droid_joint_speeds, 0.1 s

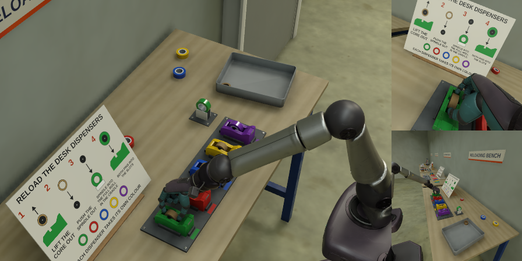R joints -41 27 -9 95 -15 17 53, 558 331 56, 3 31 -95, 100 -1 2, 23, tips 15 21 125, 15 74 125, 6 44 74, -10 40 66, -21 39 60. Torso joints 565. Base. Camera -3 1179 1440, 35 -61 -72, -87 -50 0

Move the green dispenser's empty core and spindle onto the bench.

[0.00, 0.00, 0.00, 0.00, 0.00, 0.00, 0.00, 0.83, 0.001, 0.034, 0.000, 0.001, -0.022, 0.005, 0.000, 0.000, 0.000, 0.000, 0.000, 0.000, 0.000, 0.000, 0.000, 0.000, 0.000, 0.000, 0.00]
